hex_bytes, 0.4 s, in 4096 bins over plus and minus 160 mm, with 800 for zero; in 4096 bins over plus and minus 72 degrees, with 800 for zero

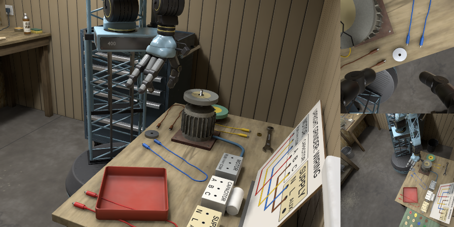R -6 370 1087, -3 100 -4, -69 -4 -72, 74, tips 0 -49 174, 30 121 160, 0 49 177, -30 124 157. Base. Camera 575, 3 40 91, 100 -7 0

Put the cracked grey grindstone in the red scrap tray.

ADF51F6E78217FD7FC4DE8007468048008097F48008A5801800800800800800800
